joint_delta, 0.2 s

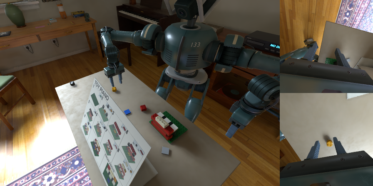R joints 81 87 -80 136 -90 91 -17, 299 -326 97, 1 0 -100, 91 -41 1, 45. L joints 105 72 -95 118 99 -97 -67, 380 317 161, 0 0 -100, 91 -41 0, 60. Torso joints 248. Base. Camera 820 175 633, -63 -40 -66, -51 86 -4

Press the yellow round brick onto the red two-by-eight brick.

R454589469483460433527500 L500500500500499500500500
